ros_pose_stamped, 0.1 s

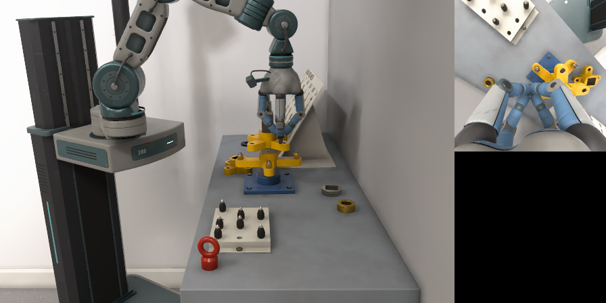R 511 162 186, -2 0 -100, -47 88 1, 7, tips 0 -12 156, 12 0 156, 0 14 156, -14 0 157. Base. Camera 1111 -841 482, -59 76 -29, 80 60 -4
pose: {position: {x: 0.5105, y: 0.1620, z: 0.1863}, orientation: {x: 0.244, y: -0.970, z: -0.005, w: 0.011}}
gripper: {position: 0.0069}
thumb: {thumb_x: 0.0000, thumb_y: -0.0121, thumb_z: 0.1560}
index: {index_x: 0.0122, index_y: 0.0000, index_z: 0.1564}
middle: {middle_x: 0.0000, middle_y: 0.0138, middle_z: 0.1565}
ring: {ring_x: -0.0138, ring_y: 0.0000, ring_z: 0.1565}
base: {forward: 0.0000, left: 0.0000, turn_left: 0.000}

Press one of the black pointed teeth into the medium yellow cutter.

pose: {position: {x: 0.5021, y: 0.1933, z: 0.1938}, orientation: {x: 0.280, y: -0.960, z: -0.004, w: 0.011}}
gripper: {position: 0.0000}
thumb: {thumb_x: 0.0000, thumb_y: 0.0066, thumb_z: 0.1449}
index: {index_x: -0.0166, index_y: 0.0000, index_z: 0.1361}
middle: {middle_x: 0.0000, middle_y: -0.0152, middle_z: 0.1363}
ring: {ring_x: 0.0152, ring_y: 0.0000, ring_z: 0.1364}
